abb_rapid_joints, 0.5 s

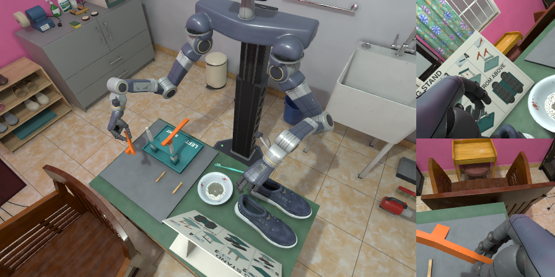R joints 33 48 -21 78 32 -92 39, 604 -288 216, 2 54 -84, 84 -47 -28, 5, tips 16 33 125, 24 52 126, 6 53 125, -10 43 56, -22 42 51. L joints 78 49 -74 104 58 -60 -8, 521 289 203, 24 -9 -97, -91 33 -26, 48, tips 15 -15 124, 24 -78 125, 6 -78 125, -10 -40 66, -21 -39 60. Torso joints 682. Base. Camera 908 411 1039, -48 -36 -80, -55 84 -5
T_ROB_R: MoveAbsJ [33.0,48.0,-21.3,78.1,31.6,-92.1,38.8], vmax, fine, tool0;
T_ROB_R: g_MoveTo 4.8;
T_ROB_R: Set_thumb [15.8,32.5,124.6];
T_ROB_R: Set_index [23.8,52.0,126.1];
T_ROB_R: Set_middle [5.9,52.6,125.0];
T_ROB_R: Set_ring [-10.0,42.6,55.9];
T_ROB_R: Set_little [-21.7,41.7,50.6];
T_ROB_L: MoveAbsJ [78.3,49.2,-73.6,104.5,58.4,-60.2,-8.5], vmax, fine, tool0;
T_ROB_L: g_MoveTo 48.3;
T_ROB_L: Set_thumb [14.6,-15.0,124.5];
T_ROB_L: Set_index [23.7,-78.3,125.5];
T_ROB_L: Set_middle [6.0,-78.2,125.0];
T_ROB_L: Set_ring [-9.8,-40.0,66.0];
T_ROB_L: Set_little [-21.0,-39.4,59.7];
Set_torso [682.1];
Set_base [0.0,0.0,0.0];

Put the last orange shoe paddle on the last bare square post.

T_ROB_R: MoveAbsJ [42.1,53.5,-25.3,92.7,49.2,-115.4,68.9], vmax, fine, tool0;
T_ROB_R: g_MoveTo 0.0;
T_ROB_R: Set_thumb [18.4,51.3,118.6];
T_ROB_R: Set_index [21.9,42.3,122.3];
T_ROB_R: Set_middle [5.4,45.0,121.2];
T_ROB_R: Set_ring [-10.7,42.2,56.4];
T_ROB_R: Set_little [-21.3,41.7,50.4];
T_ROB_L: MoveAbsJ [78.3,49.2,-73.6,104.6,58.3,-60.2,-8.3], vmax, fine, tool0;
T_ROB_L: g_MoveTo 48.2;
T_ROB_L: Set_thumb [14.5,-15.9,124.2];
T_ROB_L: Set_index [23.8,-78.5,125.0];
T_ROB_L: Set_ring [-9.8,-40.1,66.1];
T_ROB_L: Set_little [-21.5,-39.3,59.1];
